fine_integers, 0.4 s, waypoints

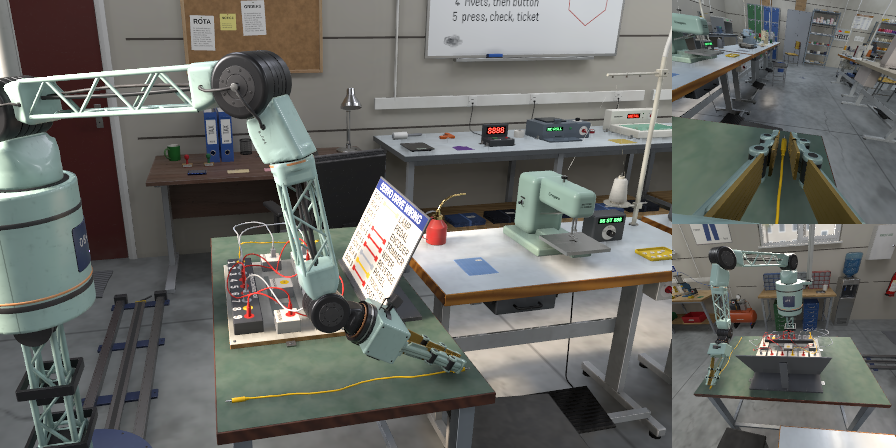R 983 -439 833, 87 0 -50, 0 -100 0, 19. Base. Camera 489 -1459 1556, 20 92 -34, 98 -21 0
98325,-43940,83265,-27190,63,-15710,1912,0,0,0

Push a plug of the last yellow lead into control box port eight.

98325,-43965,82460,-27203,80,-15743,1915,-6,5,-1
